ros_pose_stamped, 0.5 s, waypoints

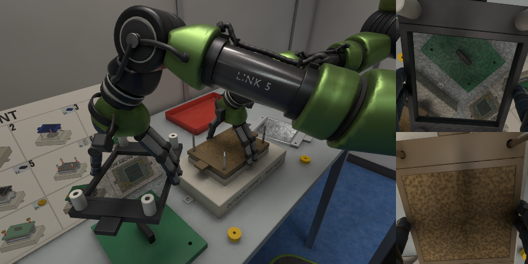R 396 -15 85, 0 0 -100, -94 34 0, 126, tips 0 -77 144, 12 76 145, -12 76 145. L 479 264 191, 0 0 -100, 94 33 0, 126, tips 0 76 144, 12 -77 145, -12 -77 145. Base. Camera 223 491 467, 40 -75 -53, -89 -45 -4
right_pose: {position: {x: 0.3960, y: -0.0150, z: 0.0854}, orientation: {x: -0.574, y: 0.819, z: -0.001, w: 0.002}}
right_gripper: {position: 0.1261}
right_thumb: {thumb_x: 0.0000, thumb_y: -0.0772, thumb_z: 0.1437}
right_index: {index_x: 0.0115, index_y: 0.0760, index_z: 0.1445}
right_middle: {middle_x: -0.0115, middle_y: 0.0759, middle_z: 0.1446}
left_pose: {position: {x: 0.4786, y: 0.2639, z: 0.1908}, orientation: {x: -0.577, y: -0.817, z: 0.000, w: 0.001}}
left_gripper: {position: 0.1261}
left_thumb: {thumb_x: 0.0000, thumb_y: 0.0763, thumb_z: 0.1442}
left_index: {index_x: 0.0115, index_y: -0.0771, index_z: 0.1448}
left_middle: {middle_x: -0.0115, middle_y: -0.0771, middle_z: 0.1447}
base: {forward: 0.0000, left: 0.0000, turn_left: 0.000}

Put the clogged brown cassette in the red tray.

right_pose: {position: {x: 0.4016, y: -0.0219, z: 0.1868}, orientation: {x: -0.575, y: 0.818, z: 0.000, w: 0.002}}
right_gripper: {position: 0.1216}
right_thumb: {thumb_x: 0.0000, thumb_y: -0.0463, thumb_z: 0.1517}
right_index: {index_x: 0.0115, index_y: 0.0486, index_z: 0.1513}
right_middle: {middle_x: -0.0115, middle_y: 0.0475, middle_z: 0.1515}
left_pose: {position: {x: 0.4783, y: 0.2639, z: 0.1914}, orientation: {x: -0.577, y: -0.817, z: 0.000, w: 0.001}}
left_gripper: {position: 0.1218}
left_thumb: {thumb_x: 0.0000, thumb_y: 0.0447, thumb_z: 0.1520}
left_index: {index_x: 0.0115, index_y: -0.0527, index_z: 0.1519}
left_middle: {middle_x: -0.0115, middle_y: -0.0519, middle_z: 0.1520}
base: {forward: 0.0000, left: 0.0002, turn_left: 0.000}
